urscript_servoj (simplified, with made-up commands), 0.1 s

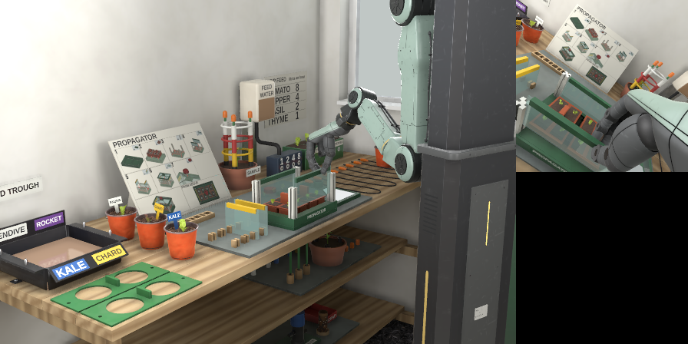R joints 13 -10 127 22 -85 -28, 473 6 171, 1 5 -100, 94 35 3, 5, tips 19 44 148, 30 68 150, 8 68 149, -14 51 67. Torso joints 746. Camera -1167 1240 684, 83 -51 -25, -52 -85 -1
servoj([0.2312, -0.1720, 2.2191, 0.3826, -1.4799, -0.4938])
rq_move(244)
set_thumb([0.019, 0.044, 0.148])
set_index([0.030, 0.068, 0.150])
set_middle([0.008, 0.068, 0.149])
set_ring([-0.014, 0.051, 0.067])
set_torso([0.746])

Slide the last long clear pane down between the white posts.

servoj([0.2303, -0.1934, 2.1701, 0.3849, -1.4123, -0.5201])
rq_move(255)
set_thumb([0.021, 0.060, 0.142])
set_index([0.029, 0.060, 0.147])
set_middle([0.007, 0.061, 0.146])
